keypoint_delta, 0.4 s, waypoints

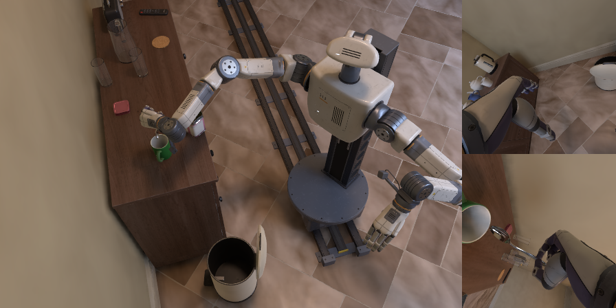R -411 1268 1079, -6 39 92, -100 -2 -6, 0, tips 18 36 105, 20 48 107, 7 45 62, -10 43 56, -22 41 51. L 401 1313 550, 0 100 0, 72 0 69, 96, tips 15 12 123, 21 -106 124, 4 -106 125, -13 -107 122, -28 -104 102. Base. Camera 2323, -6 83 56, 100 7 0

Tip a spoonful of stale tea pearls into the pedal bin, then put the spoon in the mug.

R500553499500500501500500501t501513493i503487490r500500500l501499500 L500500500 B500500500
